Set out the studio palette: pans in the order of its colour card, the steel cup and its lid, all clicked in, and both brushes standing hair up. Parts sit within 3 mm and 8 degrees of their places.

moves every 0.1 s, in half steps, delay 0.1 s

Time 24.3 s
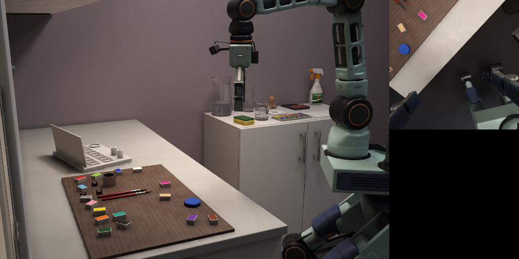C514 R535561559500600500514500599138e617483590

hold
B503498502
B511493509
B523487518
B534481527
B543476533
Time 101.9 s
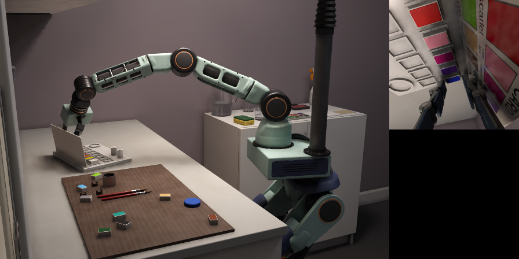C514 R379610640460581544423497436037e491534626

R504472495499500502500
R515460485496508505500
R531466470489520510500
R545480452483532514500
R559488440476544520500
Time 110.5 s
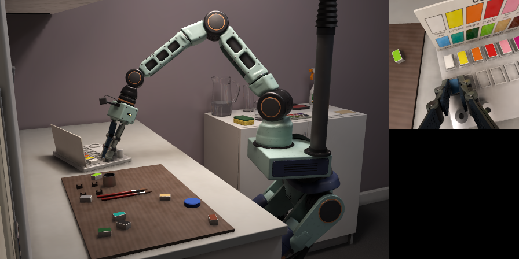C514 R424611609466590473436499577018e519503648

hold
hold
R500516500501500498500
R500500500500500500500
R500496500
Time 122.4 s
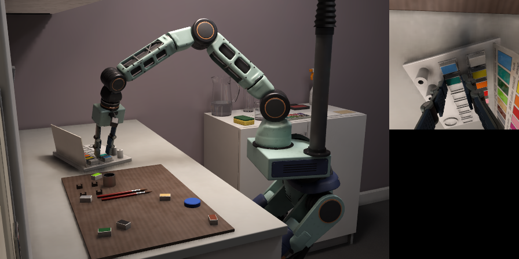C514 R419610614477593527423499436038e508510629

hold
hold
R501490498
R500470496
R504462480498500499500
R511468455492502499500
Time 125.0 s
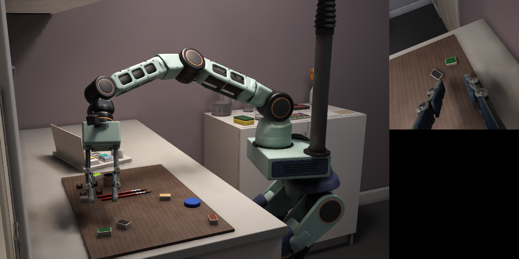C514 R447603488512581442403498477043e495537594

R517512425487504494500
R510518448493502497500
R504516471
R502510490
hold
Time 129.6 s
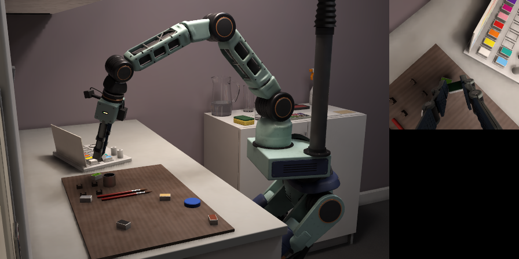C514 R425598575469593518517487598029e520504599

R475500609510556528500e506498492
R473502613509554530500
R471508618506552531500
R473514608504544530500
R477520593504534526500
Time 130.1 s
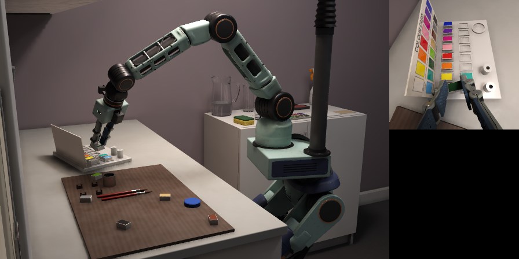C514 R418599606461582542565492575029e521504597

R484526567503524519500
R490532544502514512500
R494528524500506504500
hold
R501502503500500500500
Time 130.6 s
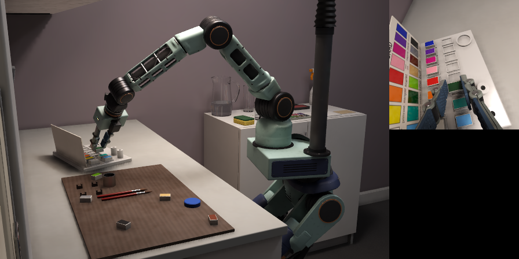C514 R414606619459576550577500564029e518508594

hold
R500500500
R500506500
R500514500
R500520500
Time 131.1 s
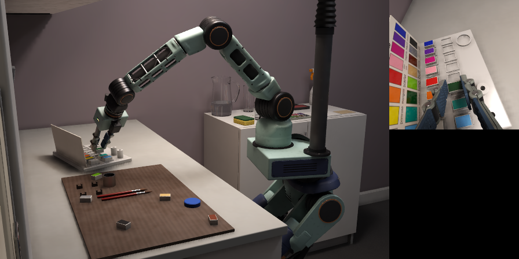C514 R414606620459576550577500564029e518508594

R500518500
R500516500
R500514500
R499516502
R500524500498500499500
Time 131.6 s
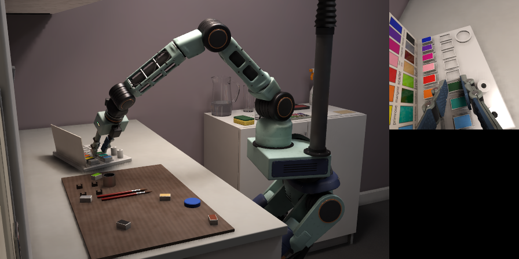C514 R414610619458576550577500564029e516510593

R500530500497500497500
R500538500
R499540502
R499540502
hold
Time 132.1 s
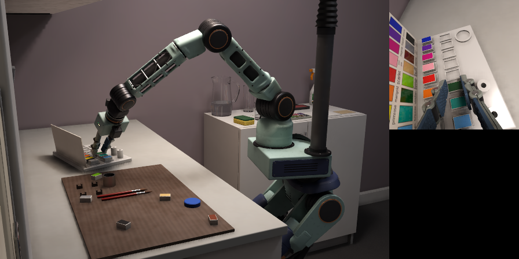C514 R414611619458576550577501564029e516510592

hold
hold
R500516500499500497500
R500500500500500500500
R500496500
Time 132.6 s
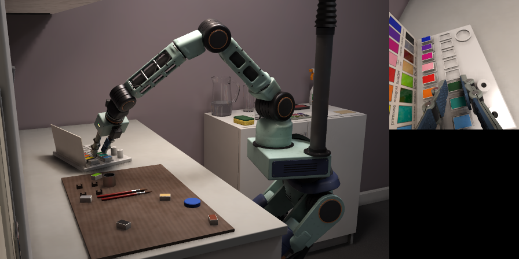C514 R414611619458576550577501564029e516510592

hold
hold
R500496500500500500510
R500496500500500500508
R500496500
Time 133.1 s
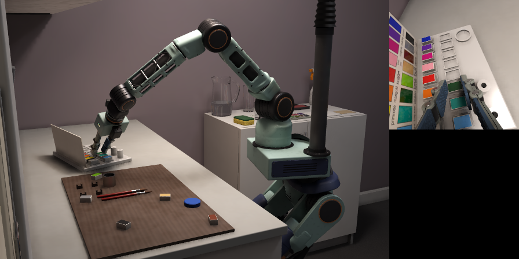C514 R414610620458576550577501564033e517510592

hold
R501492498
R500474496
R503464484499500497500
R506468466494498493500
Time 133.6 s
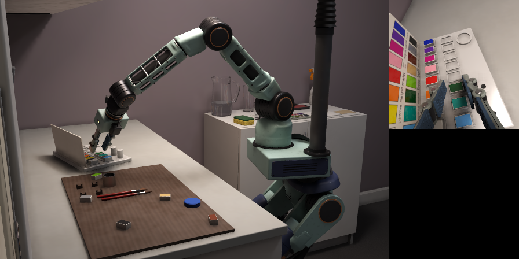C514 R414606619458576550577501564037e518508593

R510478441487494484500
R512488422481490474500
R515494406473486467500
R517500396468484462500
R517504392465482461500
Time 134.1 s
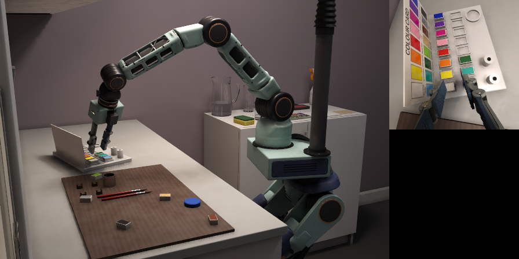C514 R418602599472590533571496571037e517507598

R517510392464482463500
R514512402466484468500
R513514414474488475500
R511518435481492483500
R507522453489496491500
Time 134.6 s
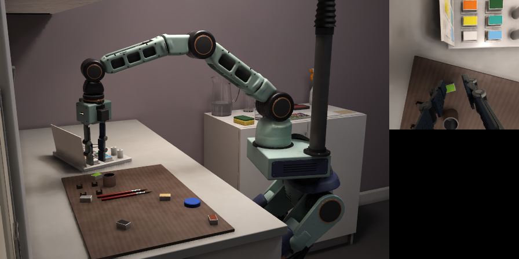C514 R422604573497600504559498581037e505518602

R503518477
R502510490
hold
R500500500
hold
R500506500500500500506
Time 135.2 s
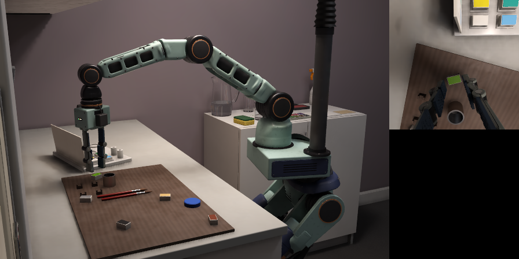C514 R423607568500600501558499581037e502521601

R500520500
R500528500
R500526500
R500518500
hold
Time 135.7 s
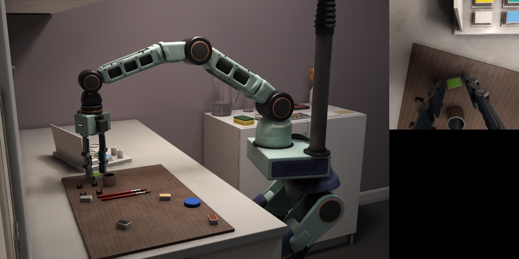C514 R423612568500600501558499581043e502522600

hold
hold
R500500500498498499476
hold
R500500500500500500500
hold
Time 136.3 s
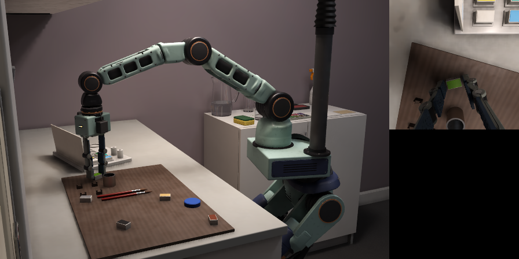C514 R423613568500600500557500582032e501523601

hold
hold
R499488502
R500468504
R502458520500502500500
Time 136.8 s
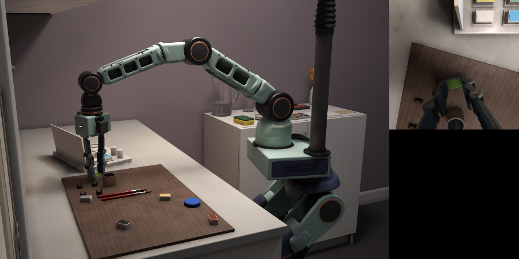C514 R423611568500600500557500582029e502522601

R506462546500506500500
R507474575500508500500
R505486598500512500500
R495494613501516498500
R480496616501516498500e496496555
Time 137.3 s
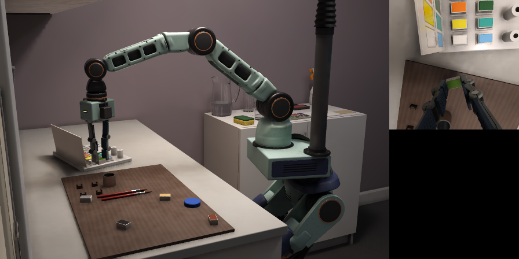C514 R424604584500600500562500578029e506514608

R468498615501516498500
R454498615502516501500
R449500607502516501500
R454502591502512501500
R462510573502508501500
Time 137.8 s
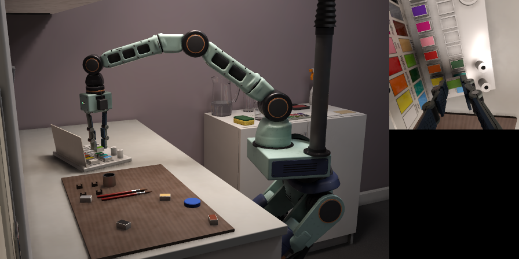C514 R415603614501600500574499568029e500519621

R475518548
R486518527501502503500
hold
hold
R500498500500500500500
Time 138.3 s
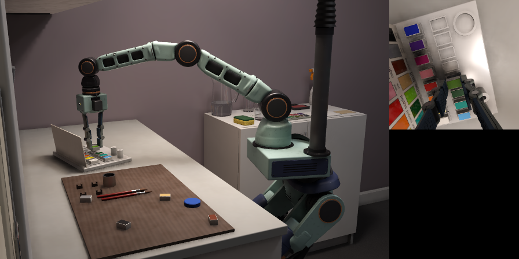C514 R408606626500600501576500564029e495526626

R500500500
R500506500
R501516498
R500522500
R500518500
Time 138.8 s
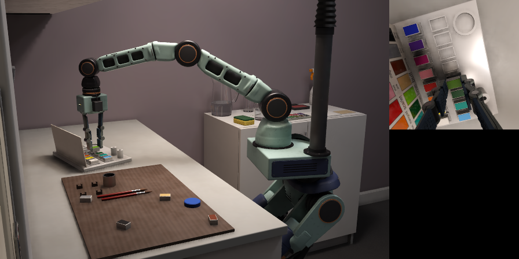C514 R408608626500600501576500564029e495526626

R502514501
R500514500
R500516500
R500524500
R500532500
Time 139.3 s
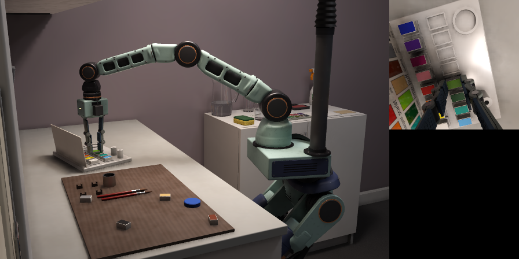C514 R409611626499600501576500564029e495526626

R500538500
R500542500499500497500
hold
hold
R500518500501500498500
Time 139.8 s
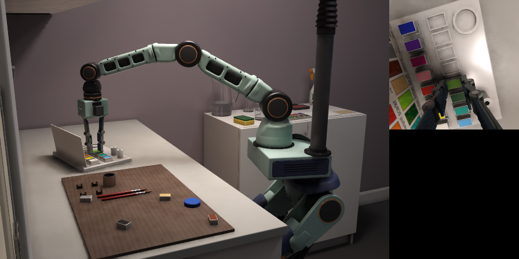C514 R409611626499600500577501564029e495526626

R500500500500500500500
R500496500
hold
hold
R500496500500500500514
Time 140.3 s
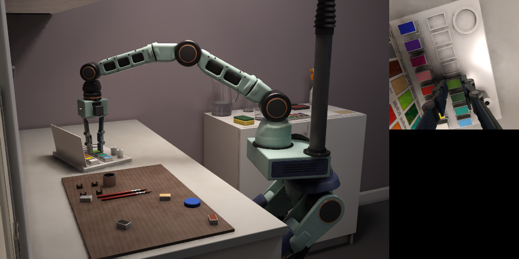C514 R409611626499600500577501564029e496526626

hold
hold
hold
hold
hold
R501490498
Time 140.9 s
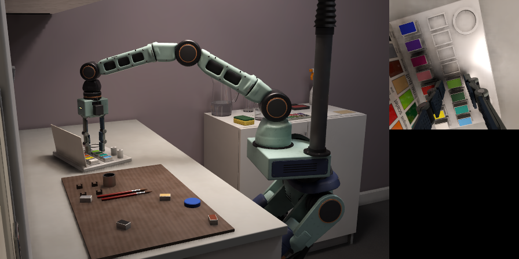C514 R408610626499600500577501564043e496525626

R502472496
R511462485
R522468468500504500500
R540476443502508501500
R555486424502512501500
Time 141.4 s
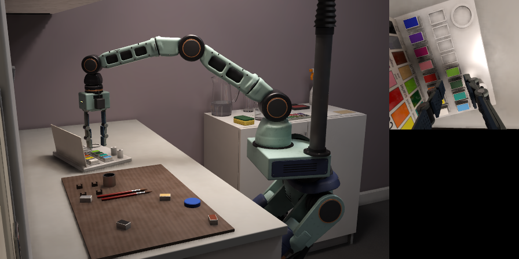C514 R412603621499600500578501563043e498521625

R566492409503516499500
R567498405504518500500
R569500401504518500500
R570500404503518499500
R568502403503520499500
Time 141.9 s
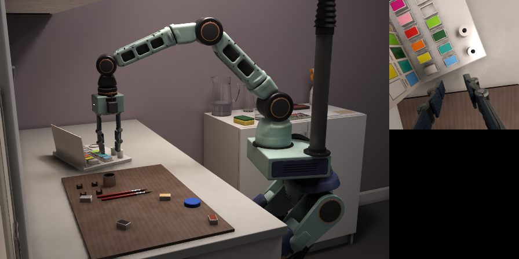C514 R430602596498600504587500550043e512507612

R569502401504522500500
R570500399504522500500
R571500402504520500500
R568502403504520500500
R568502403502520501500e527496464
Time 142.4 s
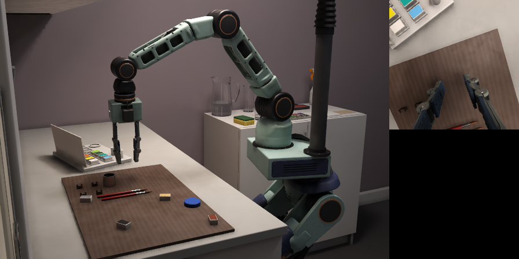C514 R451602567498600509595499530043e525501597

R572502400502520501500e526498465
R570502404504520502500
R570502399504520502500
R567504401502518501500
R563506410502514501500
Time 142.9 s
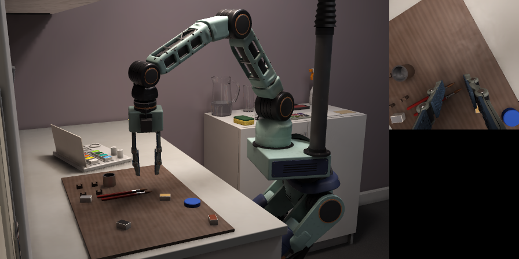C514 R468603543498599512599500514043e531501588

R556510422502512501500
R543512440500508500500
R528518460500504500500
R516516479
R506508492
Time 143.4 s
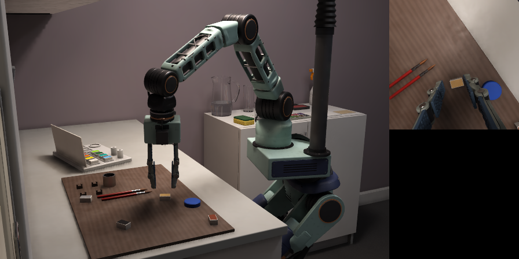C514 R480606526498599514600501506043e535505578

hold
hold
hold
R500512500
R500526500
